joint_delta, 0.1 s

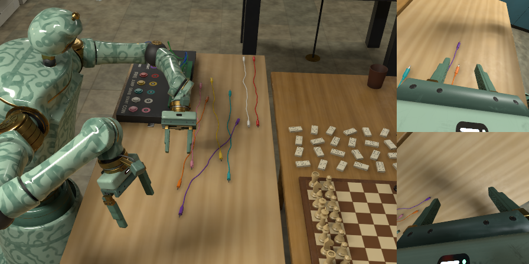R joints 134 82 -87 115 -137 128 -173, 489 -444 992, 32 -13 -94, -38 -92 -1, 110. L joints 99 25 -83 96 116 -50 168, 552 -85 883, 3 -81 -58, -100 -4 0, 57. Torso joints 155. Base. Camera 692 -1248 1840, -5 80 -60, 100 7 1

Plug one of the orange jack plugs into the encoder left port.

R500501500500500500500500 L406491510475450574416500 B500500500
